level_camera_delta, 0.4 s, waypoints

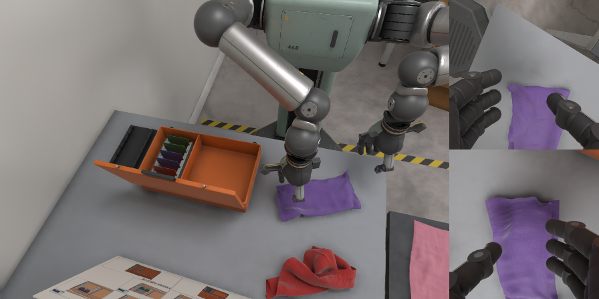R 124 796 392, 0 100 -1, -14 1 99, 46, tips 0 -33 145, 23 31 147, 0 31 147, -23 31 147. L 360 775 462, 0 100 1, 14 1 -99, 48, tips 0 33 145, 23 -32 147, 0 -32 147, -23 -32 146. Base. Camera 896, -7 83 55, 100 9 0

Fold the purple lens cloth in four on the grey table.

R502500505500505500508t500496500i500504500m500504500r500504500 L496500495500506500506t500503500i500497500m500497500r500497500 B500499500
